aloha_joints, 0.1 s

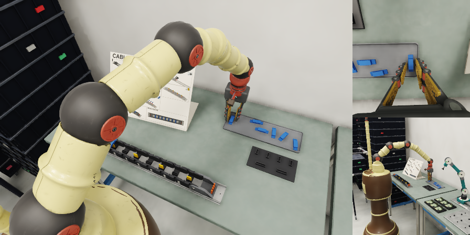R joints 15 49 26 58 1 47 -17, 741 -186 30, 1 1 -100, -2 100 1, 27. Torso joints 313. Base. Camera 37 -313 824, 56 35 -75, 45 -89 -8
[0.262, 0.851, 0.456, 1.004, 0.019, 0.823, -0.295, 0.21, 0.313, 0.000, 0.000, 0.000]

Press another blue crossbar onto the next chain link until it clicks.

[0.262, 0.852, 0.457, 1.005, 0.016, 0.820, -0.292, 0.05, 0.313, 0.000, 0.000, 0.000]
